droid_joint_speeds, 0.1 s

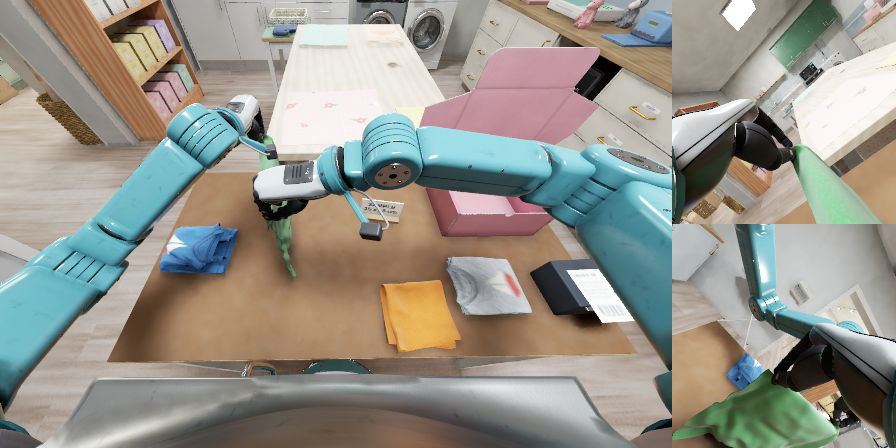R joints 83 25 -80 118 71 -37 0, 374 111 1061, 16 42 -89, -6 91 42, 0, tips 14 38 125, 17 50 125, 6 45 63. L joints 53 32 -42 112 7 -74 49, 619 177 1060, 52 0 -85, -85 -1 -52, 0, tips 16 -40 123, 16 -54 124, 7 -45 63. Torso joints 320. Base. Head 0 54. Camera 137 0 1365, 58 0 -81, 0 -100 0

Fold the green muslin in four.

[-0.05, 0.29, -0.09, 0.02, 0.36, 0.06, -0.43, 1.00, 0.000, 0.000, 0.000, 0.000, 0.000, 0.000, 0.000, 0.000, 0.000, 0.06, -0.32, -0.14, -0.34, -0.09, -0.01, 0.00, 1.00, 0.000, 0.000, 0.000, 0.000, 0.000, 0.000, 0.000, 0.000, 0.000, 0.001, 0.000, 0.000, 0.00, 0.00, 0.00]
